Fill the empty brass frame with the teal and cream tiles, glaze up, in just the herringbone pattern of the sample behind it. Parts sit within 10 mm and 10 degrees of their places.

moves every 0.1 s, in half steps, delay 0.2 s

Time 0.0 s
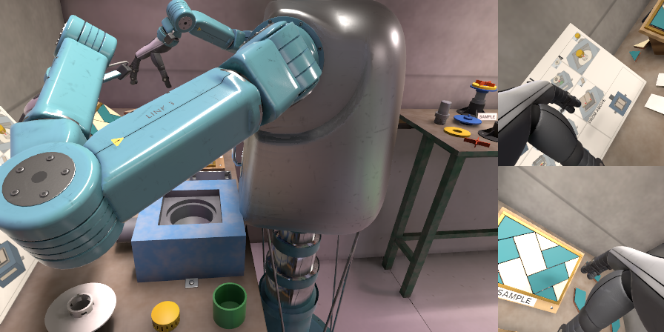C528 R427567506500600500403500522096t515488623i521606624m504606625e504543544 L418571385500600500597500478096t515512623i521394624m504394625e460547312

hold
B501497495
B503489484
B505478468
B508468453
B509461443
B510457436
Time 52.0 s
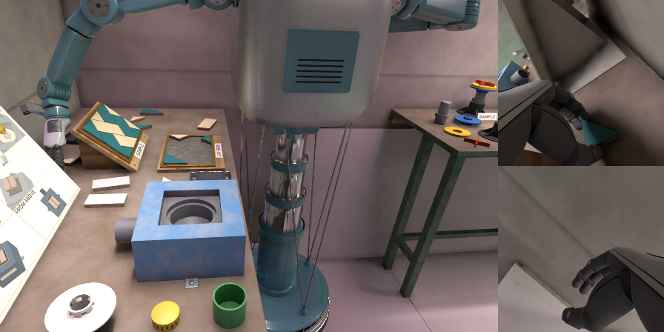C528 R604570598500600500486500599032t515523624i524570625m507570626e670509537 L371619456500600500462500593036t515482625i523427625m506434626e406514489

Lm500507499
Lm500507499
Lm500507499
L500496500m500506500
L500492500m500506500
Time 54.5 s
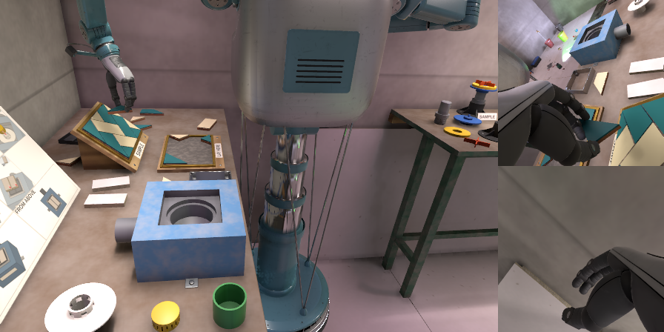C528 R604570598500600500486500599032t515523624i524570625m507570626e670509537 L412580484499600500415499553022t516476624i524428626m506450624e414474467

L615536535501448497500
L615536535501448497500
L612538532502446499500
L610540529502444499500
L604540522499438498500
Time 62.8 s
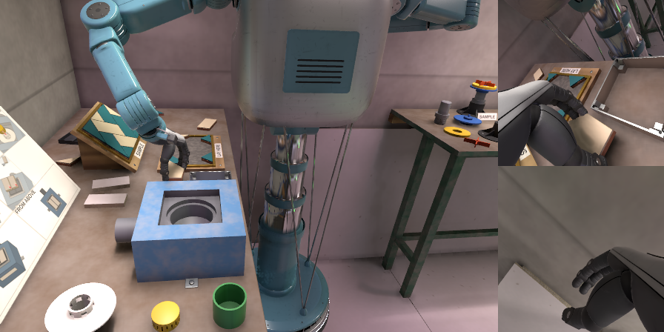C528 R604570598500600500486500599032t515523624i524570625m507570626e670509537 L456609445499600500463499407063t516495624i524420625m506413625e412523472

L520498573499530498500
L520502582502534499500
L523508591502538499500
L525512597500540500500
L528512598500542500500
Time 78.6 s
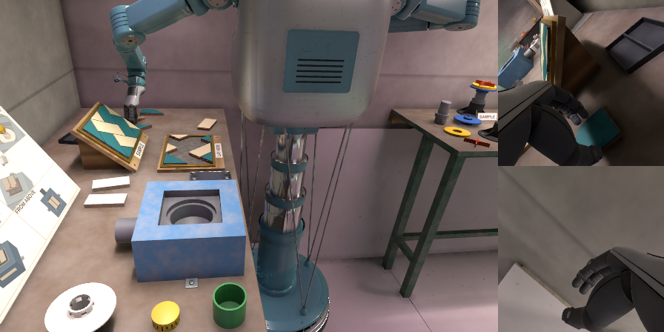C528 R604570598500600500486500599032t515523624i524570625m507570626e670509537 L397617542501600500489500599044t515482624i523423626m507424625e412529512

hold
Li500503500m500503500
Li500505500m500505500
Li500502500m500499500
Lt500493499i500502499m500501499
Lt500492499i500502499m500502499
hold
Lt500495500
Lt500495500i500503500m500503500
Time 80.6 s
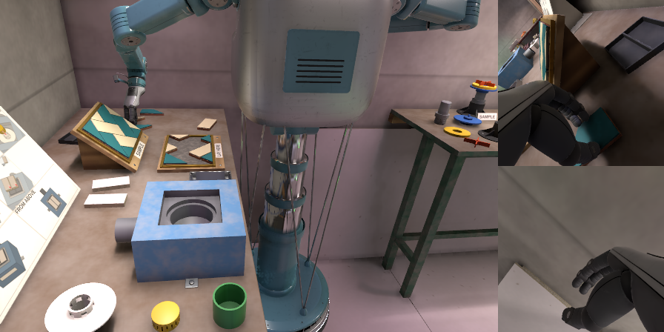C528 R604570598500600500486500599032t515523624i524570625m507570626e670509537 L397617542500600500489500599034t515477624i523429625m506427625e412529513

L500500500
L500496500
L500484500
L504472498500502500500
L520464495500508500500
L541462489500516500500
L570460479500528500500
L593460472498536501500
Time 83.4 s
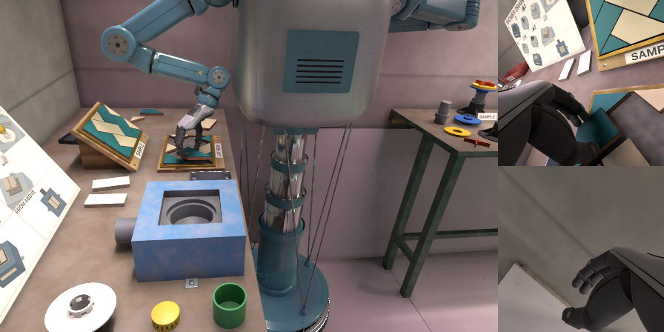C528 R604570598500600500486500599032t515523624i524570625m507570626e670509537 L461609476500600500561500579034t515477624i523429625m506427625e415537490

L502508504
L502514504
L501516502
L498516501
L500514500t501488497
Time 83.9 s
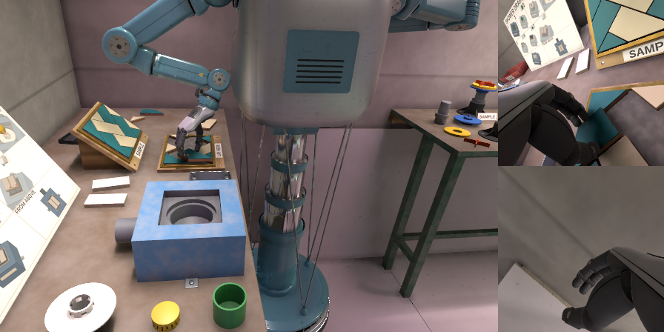C528 R604570598500600500486500599032t515523624i524570625m507570626e670509537 L462611476500600500561500579034t515477624i523429625m506427625e415538490

L500510500t501492499i500502500m500504499
Lt501500500i500498500m501500500
Lt500505500i501495500m500497500
Lt500507500i501495500m500497500
hold
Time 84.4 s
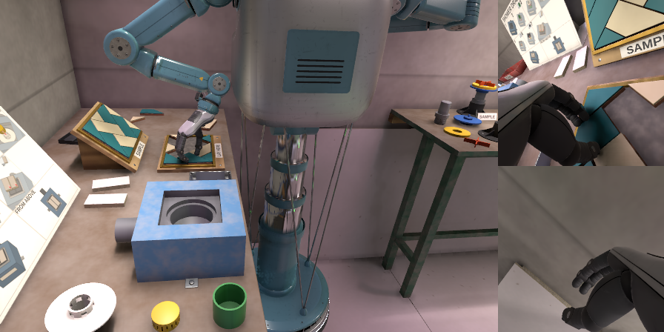C528 R604570598500600500486500599032t515523624i524570625m507570626e670509537 L462614476500600500561500579035t515477624i523428625m506426625e416539490

hold
Lt500501500
L500496500
L500488500
L501480511500492500500
L500478527500480500500
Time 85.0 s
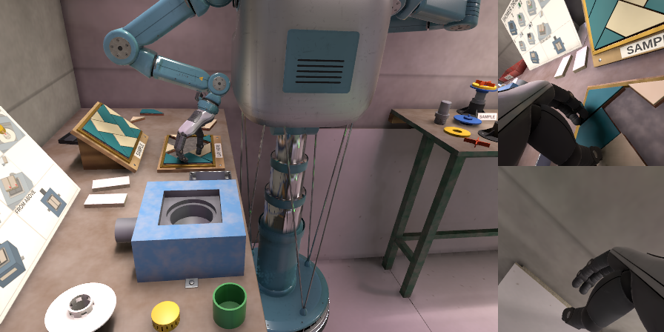C528 R604570598500600500486500599032t515523624i524570625m507570626e670509537 L462613476500600500561500579045t515483624i524424625m506423625e416539490

L499478552500464500500
L500480578500448500500
L502482595500436500500
L503488601500430500500
L502492604500430500500
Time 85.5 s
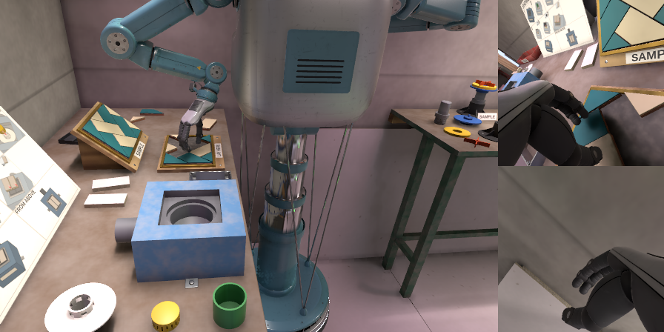C528 R604570598500600500486500599032t515523624i524570625m507570626e670509537 L462608487500600500540500592045t515483624i524424625m506423625e412534494

L502494604500430500500
L502496604500430500500
L504498603501430497500
L504500603502430499500
L501502602502430499500
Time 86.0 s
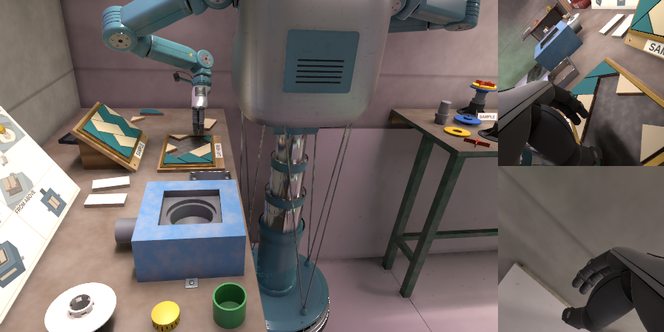C528 R604570598500600500486500599032t515523624i524570625m507570626e670509537 L462606514499600500476500597045t515483624i524424625m506423625e410529501

L501504602500430500500
L503508601500430500500
L503510601502430499500
L502510599502432499500
L500508587501440502500
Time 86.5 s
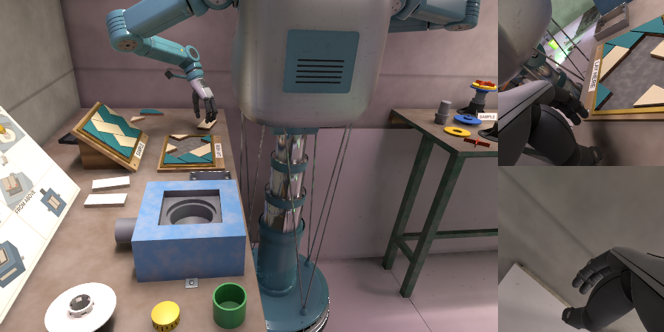C528 R604570598500600500486500599032t515523624i524570625m507570626e670509537 L463606542500600499422500563045t515483624i524424625m506423625e412532506

L500506564501456502500
L501504538503474501500
L501502515502488499500
hold
hold
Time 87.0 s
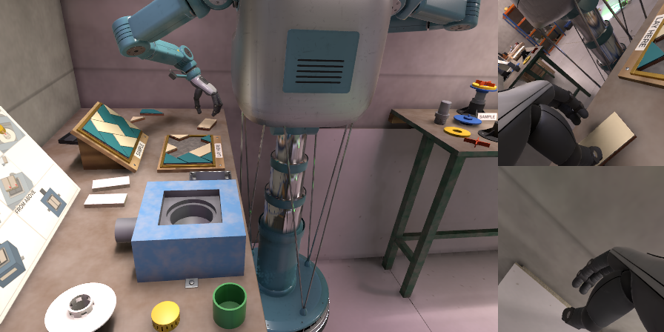C528 R604570598500600500486500599032t515523624i524570625m507570626e670509537 L464608561500600499402500522045t515483624i524424625m506423625e415536510

L500518500503502501500
L499534498
L501540497501502502500
L501534497
L500526500
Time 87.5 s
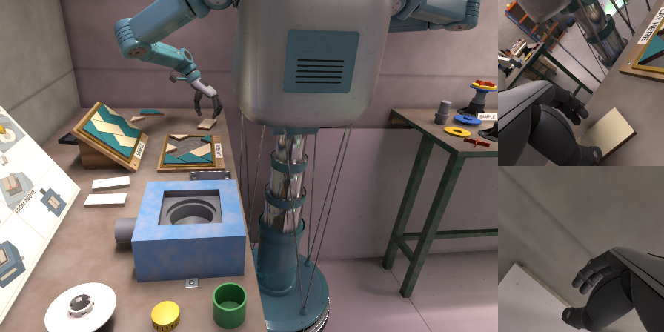C528 R604570598500600500486500599032t515523624i524570625m507570626e670509537 L464612562500600500402500519045t515483624i524424625m506423625e416537510

L500516500
hold
hold
Lt500497500m500502500
Lt500495500m500505500
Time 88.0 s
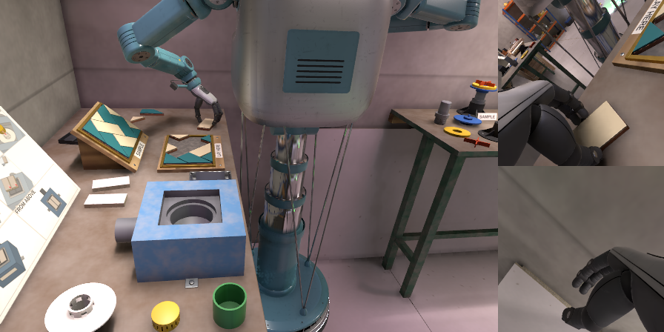C528 R604570598500600500486500599032t515523624i524570625m507570626e670509537 L464618562499600501402499520045t515483624i524424625m506423625e418540510

hold
Lt500496500m500499500
Lt500496500
L498502501
Lt500497500
Lt500497500
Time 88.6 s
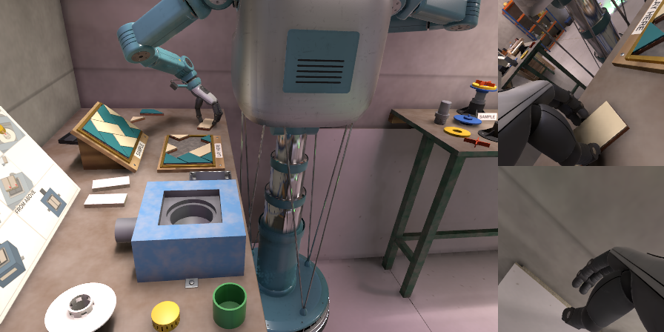C528 R604570598500600500486500599032t515523624i524570625m507570626e670509537 L464617562499600501402499520039t515478624i524424625m506424625e418540510

Lt500497500
Lt500497500
Lt500497500
Lt500497500
Lt500496500
Lt500501500
Lt500495499i499503500m500503499
hold
Lt501494499
Lt501493499i500502500m500503500
Lt501492498i500503500m500503500
Lt501491498m500504500
Lt501490497i500503499m500504499
Lt501489497i500503499m500505499
L502502499t501488497i500503500
L502498499t501487497m500506499
L502490499t501486497i499504500
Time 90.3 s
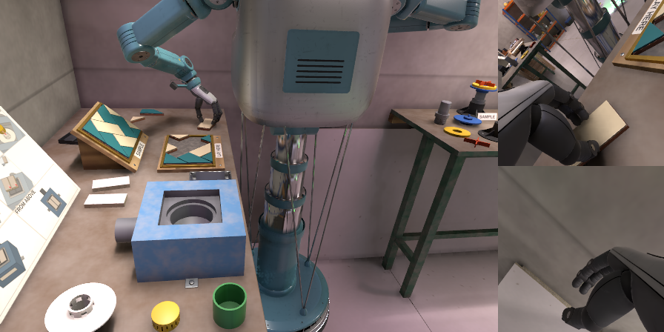C528 R604570598500600500486500599032t515523624i524570625m507570626e670509537 L464617562499600501402499520034t515475624i524427625m506424625e417540510

L500480500
L497470490500502500500
L494464470500506500500
L491466442499512498500
L486468413499516498500
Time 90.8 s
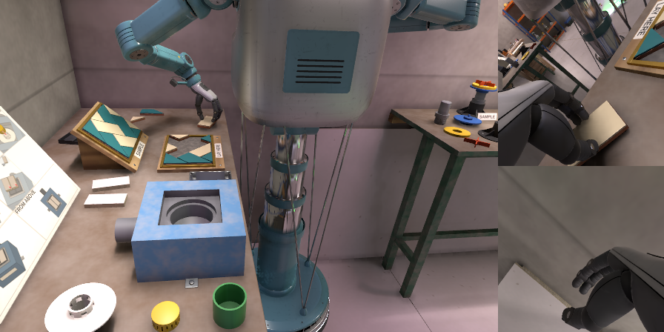C528 R604570598500600500486500599032t515523624i524570625m507570626e670509537 L464614561499600501402499521034t515474624i523426625m507423626e416538510

L484474394499520498500
L484482385499522498500
L484492385497522499500
L482498386497520499500
L481502384500520500500
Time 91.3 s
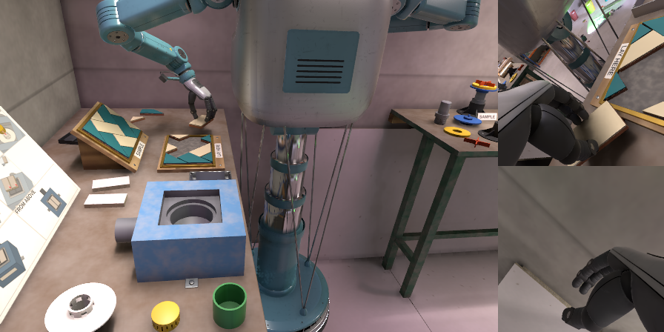C528 R604570598500600500486500599032t515523624i524570625m507570626e670509537 L460606538500600501406500535034t515473624i523426625m507423626e408523497

L483504384500522500500
L484508385498522501500
L484510390497520499500
L486510404499518498500
L489508427500514500500
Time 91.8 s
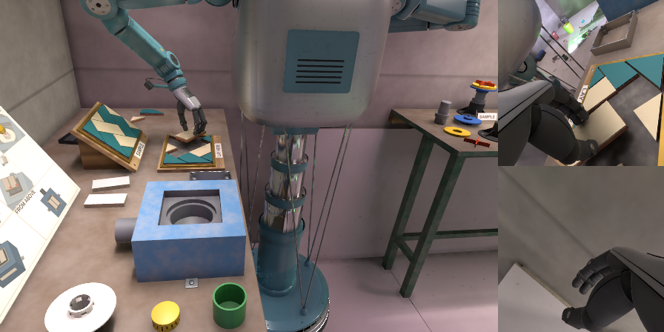C528 R604570598500600500486500599032t515523624i524570625m507570626e670509537 L455607508500600500415500552034t515473624i523426625m507423626e404506489

L494504456498508501500
L497502481
hold
hold
hold
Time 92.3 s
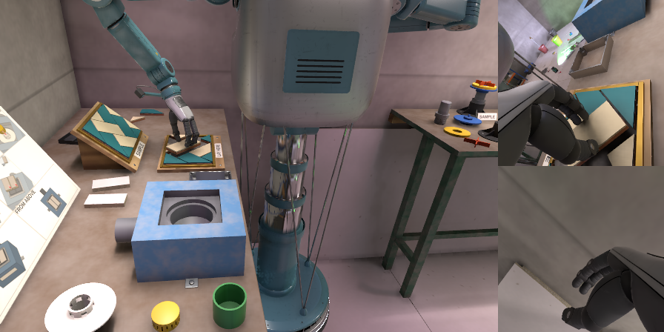C528 R604570598500600500486500599032t515523624i524570625m507570626e670509537 L453609491500600500421500561034t515473624i523426625m507423626e404501488

hold
hold
hold
L499500503
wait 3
L498500501502498499500
L496504502503494501500
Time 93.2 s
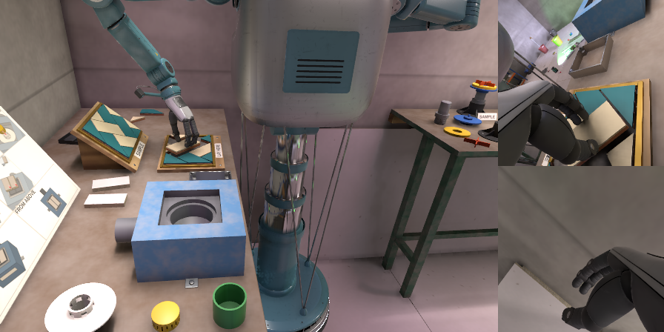C528 R604570598500600500486500599032t515523624i524570625m507570626e670509537 L453609492500600499421500561034t515473624i523426625m507423626e404502488

L496512500
L497518499
L500516500
L502514499t502487497i500505499m499508498
L500508500t501492498i500503499m500506498
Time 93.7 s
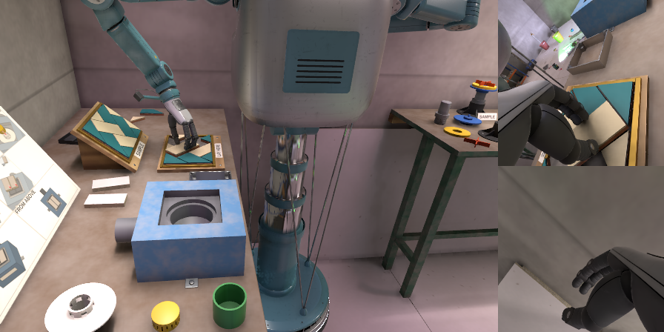C528 R604570598500600500486500599032t515523624i524570625m507570626e670509537 L452612492500600501419499559034t515473624i523426625m507423626e404503488

L500504500t501501500i500501500m500503499
Lt500507500i500499500m500501500
Lt500508500i500498500
hold
hold
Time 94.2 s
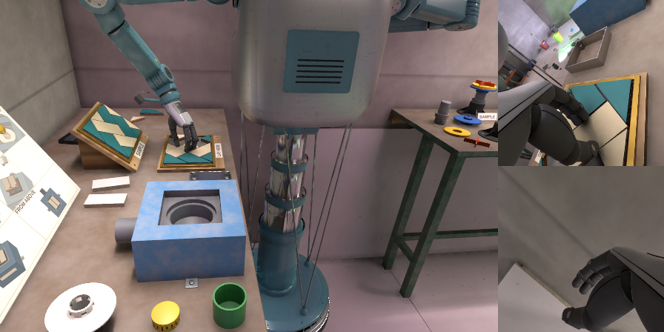C528 R604570598500600500486500599032t515523624i524570625m507570626e670509537 L452614492500600501419499559034t515475624i523427625m507425625e404505487

hold
L500492500
L500478500
L498454501
L500430500
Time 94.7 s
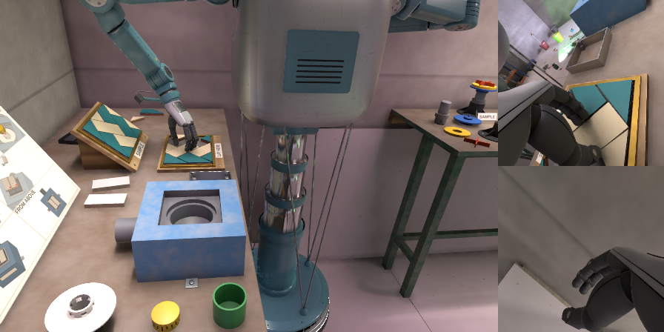C528 R604570598500600500486500599032t515523624i524570625m507570626e670509537 L452612492500600501419500559042t515482624i523425625m507425626e404504488

L500408500499500498500e506408499
L500400500
L500414500
L502438499
L500468500
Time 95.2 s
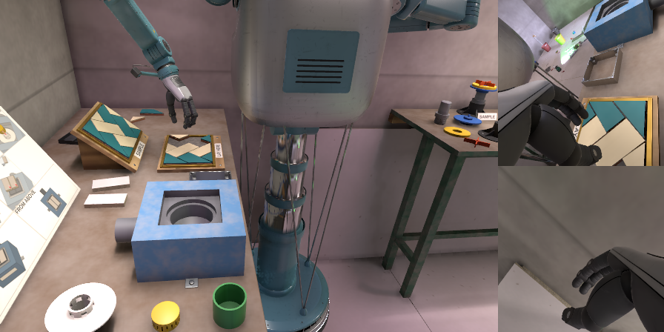C528 R604570598500600500486500599032t515523624i524570625m507570626e670509537 L452591492500600500419500559042t515482624i523425625m507425626e406484488

L500490500
hold
hold
hold
B500500502
B499501506
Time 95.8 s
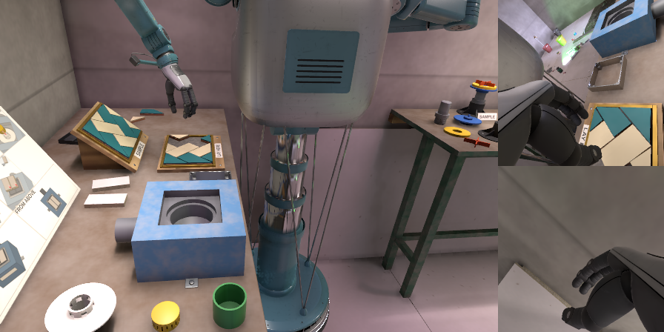C528 R604570598500600500486500599032t515523624i524570625m507570626e670509537 L452585492500600500419500559042t515482624i523425625m507425626e408475487

B499502511
B498502517
B497503523
B497504529
B497505534
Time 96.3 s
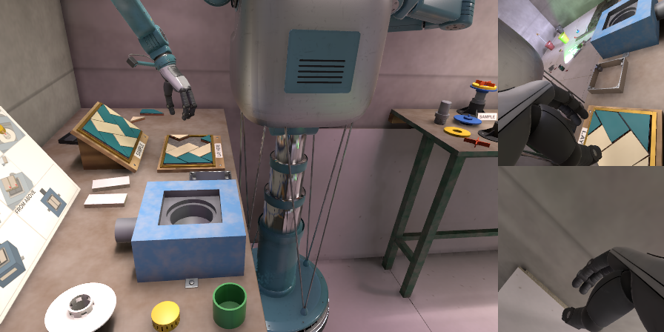C528 R599570600500600500482500598032t515523624i524570625m507570626e668509541 L452585487500600500417500555042t515482624i523425625m507425626e408475482

B496505539
B495505545
B494506550
B494507554
B494508558
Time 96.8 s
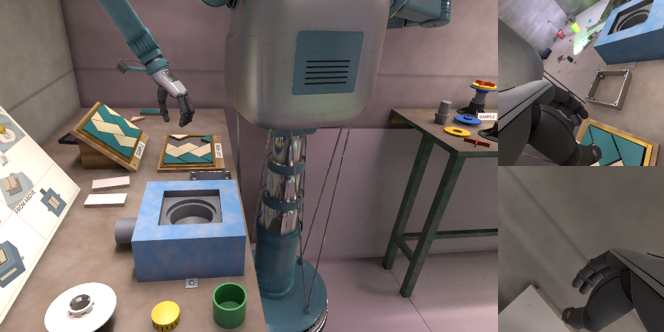C528 R580570605500600500468500595032t515523624i524570625m507570626e658509556 L452585471500600500409500542042t515482624i523425625m507425626e409475461

B493508563
B493508566
B492509569
B492510573
B492510576
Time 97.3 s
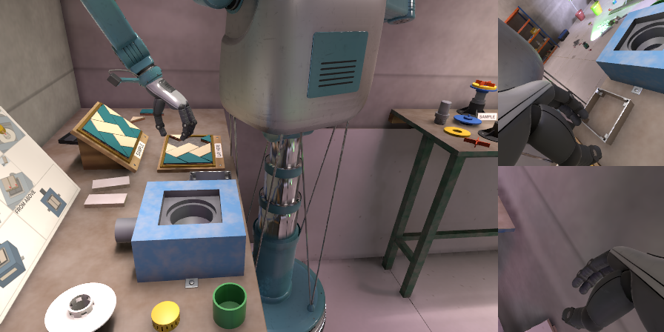C528 R549570607500600500446500584032t515523624i524570625m507570626e637509577 L457585446500600500402500519042t515482624i523425625m507425626e417475427

B491509578
B491510579
B491510580
B491510582
B491510583
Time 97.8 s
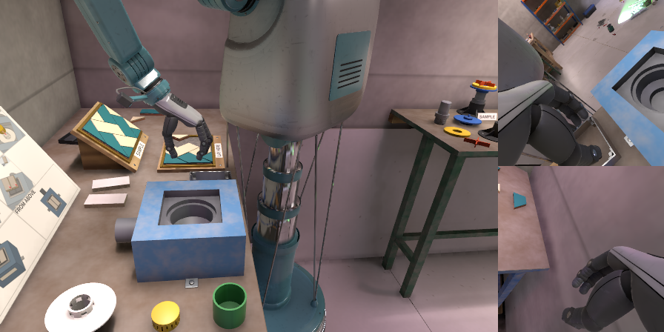C528 R515570600500600500425500566032t515523624i524570625m507570626e605509596 L469585420500600501400500492042t515482624i523425625m507425626e439475388

B491511583
B490511582
B490510582
B491510581
B492510579
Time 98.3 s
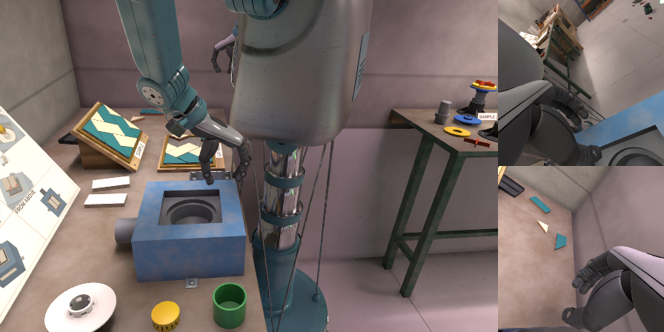C528 R479570580500600500408500539032t515523624i524570625m507570626e565509605 L492585395500600501408500461042t515482624i523425625m507425626e474475355

B492510577
B491509575
B491509573
B492509569
L500500500499500498500 B493508566
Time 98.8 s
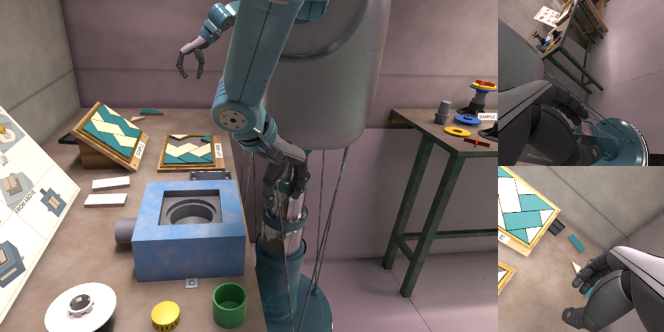C528 R450570548500600500400500506032t515523624i524570625m507570626e526509601 L524585378500600501426500432042t515482624i523425625m507425626e515475335

B494508562
B494507558
B494507554
B494507549
B495506544
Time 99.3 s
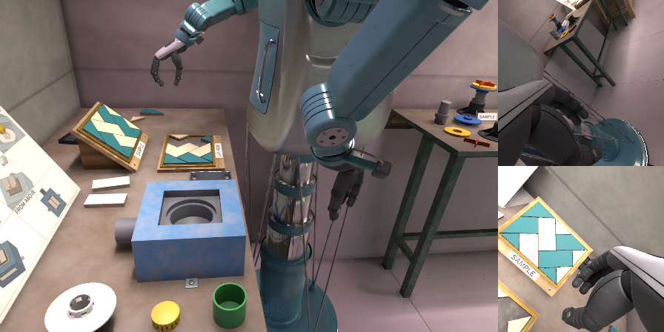C528 R436570520500600500402500482032t515523624i524570625m507570626e497509590 L550585373500600500445500416042t515482624i523425625m507425626e553475329

B496505539
B497504534
B497503528
B497503522
B498503517
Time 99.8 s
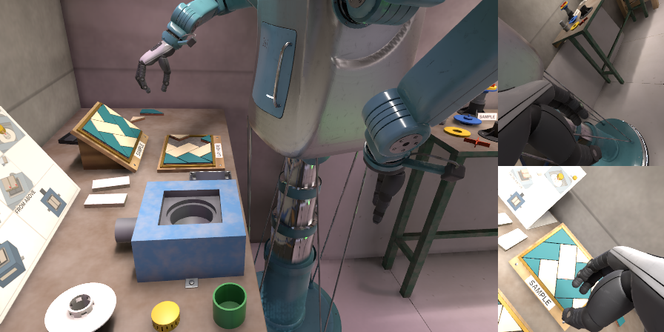C528 R431570500500600500406500467032t515523624i524570625m507570626e479509578 L566585373500600500459500409042t515482624i523425625m507425626e578475330

B499502511
B500500505
hold
hold
hold
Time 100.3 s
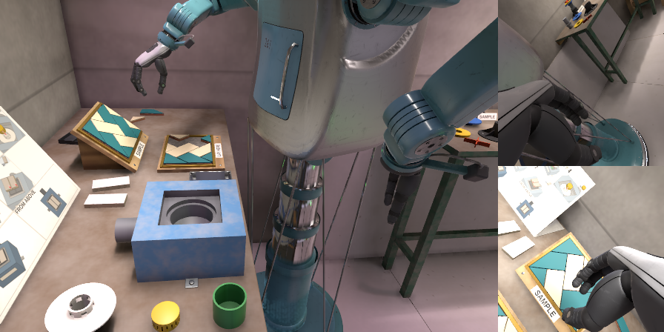C528 R430570494500600500407500462032t515523624i524570625m507570626e474509573 L571585374500600500463500407042t515482624i523425625m507425626e586475332

hold
R486500512500508500500t500497500i500504500m500503500 L484498495500488500500
R466502526500520500500t500496500i500505500m500504500 L463496489500474500500
R443504543500532500500 L444494481500456500500
R427504556500542500500 L429492473498440501500
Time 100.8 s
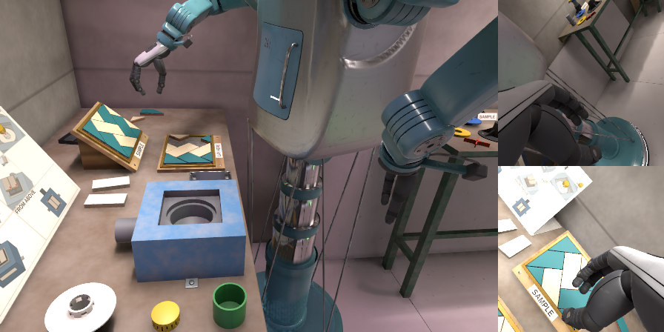C528 R428570496500600500406500466034t515522624i524571625m507571626e474508574 L569585373500600500469500405042t515482624i523425625m507425626e586475332

R421506566500548500500 L423492466498432501500
R422508572500550500500 L427494465501428502500
R427510578501552502500 L435496463501426502500
R435510581501552502500 L440496460498426501500
R444514585500552500500 L446498462498426501500
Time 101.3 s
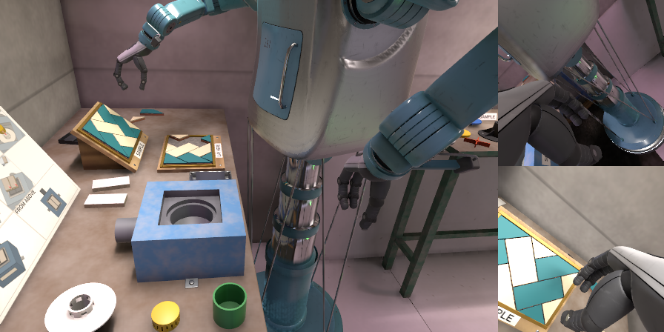C528 R409572513501600499400501506040t515520624i524574625m507574626e473509573 L550583365500600500526500403042t515482624i523425625m507425626e590475334

R448516590500552500500 L448498463501426502500
R457518594503552501500 L449496465501426502500
R468520598503550501500 L450494467500426500500
R476522601501550502500 L448492467498426501500
R481524603501550502500 L446492467498426501500
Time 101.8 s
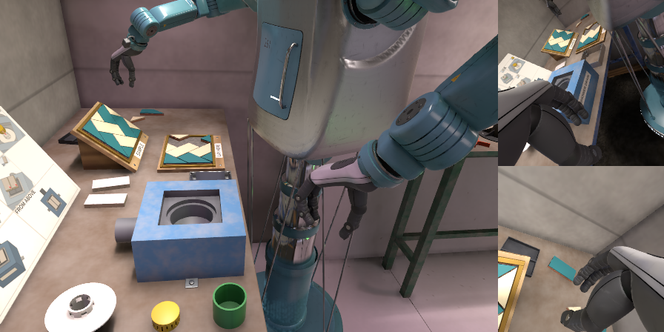C528 R396576537500600500415501552040t515520624i524574625m507574626e471511572 L536582355500600500581500442042t515482624i523425625m507425626e593475335

R487524600502548499500 L442488464498426501500
R491524596502544499500 L441484462501426502500
R493518577501536502500 L441478462501428502500e471502487
R498512555501524502500 L443474461498428501500
R498506528500512500500 L445468460498428501500
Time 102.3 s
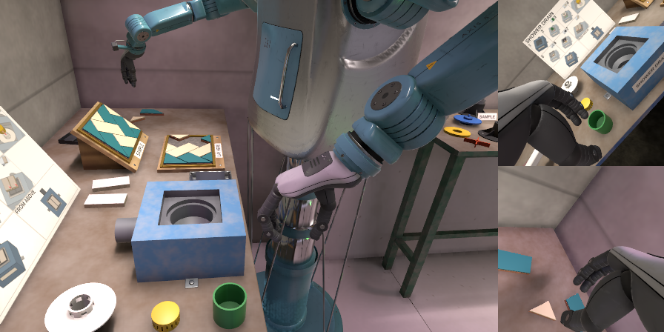C528 R392582563500600500444500583040t515520624i524574625m507574626e471513571 L521579346500600501600500506042t515482624i523425625m507425626e590475334

L449466460498432501500
R500500500 L461472470500446500500
L474480479500462500500
L488490488498480501500
L496496495
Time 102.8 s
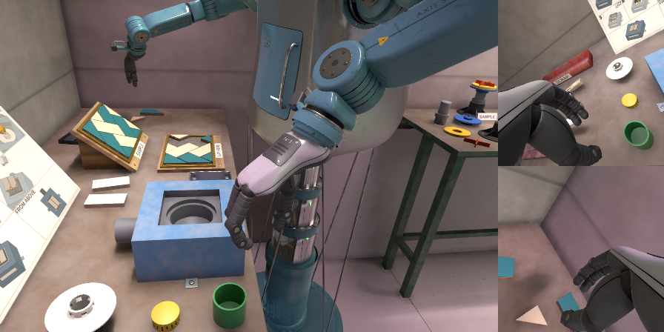C528 R392583568500600500451500587040t515520624i524574625m507574626e471514571 L509571337500600501580500560042t515482624i523425625m507425626e585480330

hold
hold
hold
R499504498 L500504500
R499516498e497514499 L500516500e502520499
R500532500e497530499 L500532500502500499500e502538499
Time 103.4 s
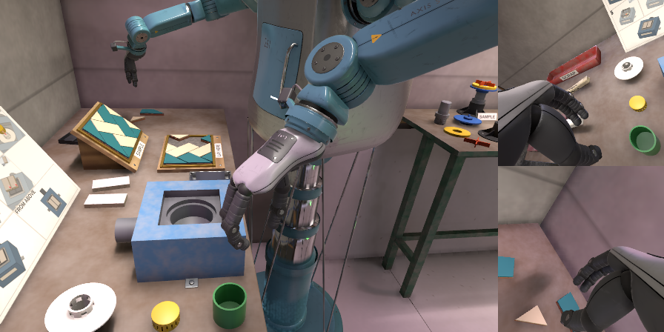C528 R392583568500600500451500587040t515520624i524574625m507574626e471514571 L507570336500600500577500564042t515482624i523425625m507425626e584483329

R500546500e497540499 L498546501e501552497
R500548500e497540499 L498546501e499550498
R500542500e496538500 L500542500e497542499
R500536500e496536502 L500538500e497536499
R500536500502500499500e496536502 L500538500e496534500
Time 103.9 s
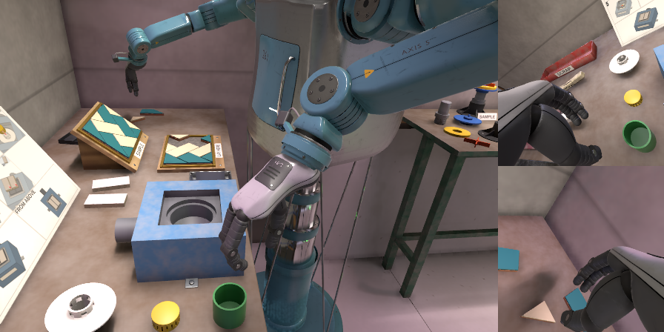C528 R392593568500600500451500587040t515520624i524574625m507574626e470521570 L507579336500600500577500564042t515482624i523425625m507425626e585492329

R501540502e496538502 L500540500e496536500
R500542500e498538501 L500540500e496536500
R500538500e499534503 L500536500e497534499
R500534500e499532503 L500534500e500534500
R501526502e500528504 L501528497e504532503
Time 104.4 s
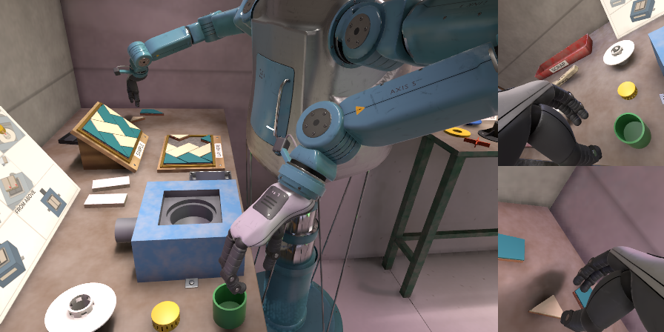C528 R392603568501600500451500587040t515520624i524574625m507574626e469531571 L507590336500600500577500564042t515482624i523425625m507425626e584502328

R500512500e501516506 L499514498e504520505
R500500500498500501500e502506504
Re501500502
hold
hold
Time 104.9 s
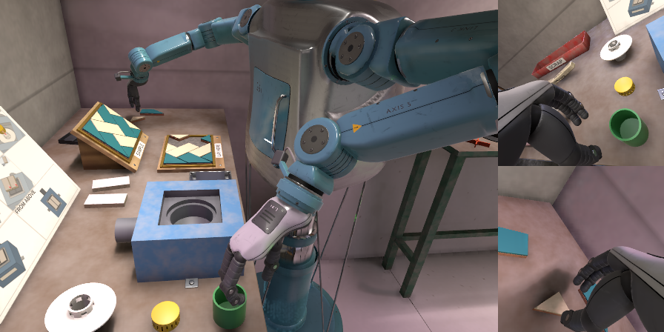C528 R392608568500600500451500587040t515520624i524574625m507574626e470537572 L507595336500600500577500564042t515482624i523425625m507425626e585508329

hold
R499520498
R499540498
R498548501502500499500 L500502500
R498542501t500504500i500498500m500497500
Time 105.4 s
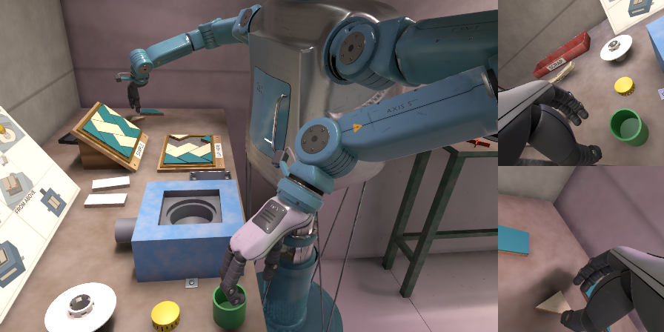C528 R392611568500600500451500587040t515520624i524574625m507574626e469537571 L507595336500600500577500564042t515482624i523425625m507425626e585508329

R500530500t500506500i500496500m500494500
R500518500i500496500
R500508500t500505500i500496500m500494500
Rt500504500i500496500m500494500
Rt500504500i500496500m500494500
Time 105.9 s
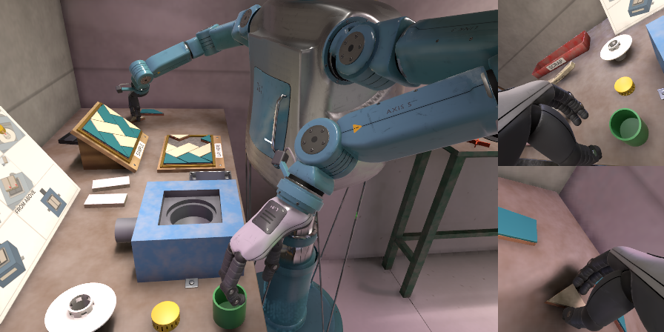C528 R392619568500600500451500587030t515525624i524571625m507569626e468543569 L507595336500600500577500564042t515482624i523425625m507425626e585508329

Rt500499500i500501500m500494500
Ri500501500m500494500
Rt501504499i500498500m500498499
Rt501511498i500495499m499498498
Rt501516496i499493498m499497497
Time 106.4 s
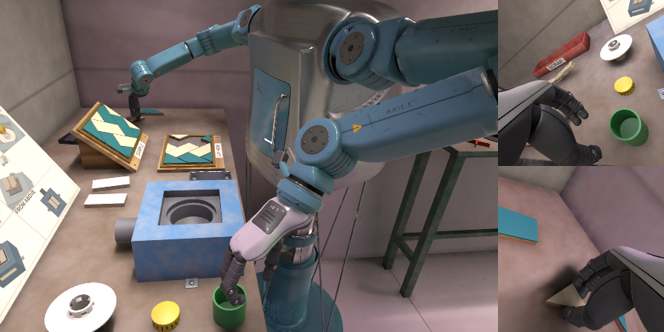C528 R392619568500600500451500587025t515525625i524570625m507560626e468543569 L507595336500600500577500564042t515482624i523425625m507425626e585508329

Rm499495498
Ri499493499
hold
Rt501511497
hold
